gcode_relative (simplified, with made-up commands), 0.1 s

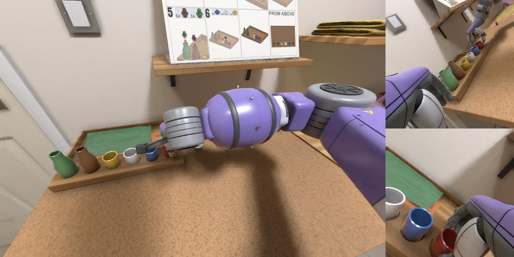R 552 -48 57, 19 2 -98, 98 3 19, 36, tips 14 20 124, 24 71 125, 6 71 125, -10 43 55. L 414 389 98, 24 -24 -94, -66 67 -34, 51, tips 15 -14 124, 21 -80 125, 4 -80 125, -13 -81 122. Base. Head -17 36. Camera 212 -26 377, 77 -24 -59, -29 -96 0

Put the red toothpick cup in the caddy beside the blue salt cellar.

T1 G91 G1 X0.0 Y0.0 Z0.0 A0.0 B0.0 C0.0 S21.4
T1 M100 (thumb) 1.1 -3.8 0.9
T1 M100 (index) 0.2 2.4 -0.1
T1 M100 (middle) 0.2 2.5 -0.1
T2 G91 G1 X0.0 Y0.0 Z0.0 A0.0 B0.0 C0.0 S51.1
